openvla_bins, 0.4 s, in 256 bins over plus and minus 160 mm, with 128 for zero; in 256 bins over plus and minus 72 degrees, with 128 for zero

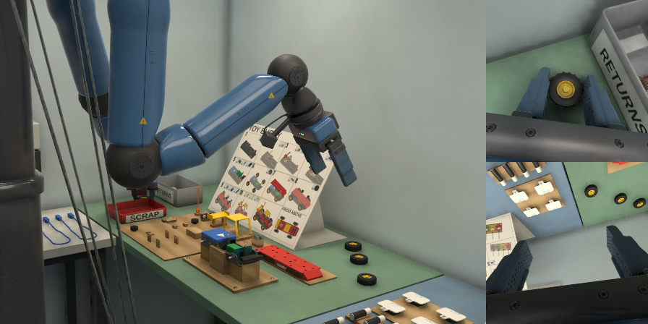R 178 19 1269, 43 80 41, -45 -21 87, 94. L -318 107 2063, -8 53 84, 100 1 9, 43. Base. Camera 595, 2 -97 -23

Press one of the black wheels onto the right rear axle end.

128 128 128 128 128 128 255 135 107 112 126 126 121 89 128 128 128
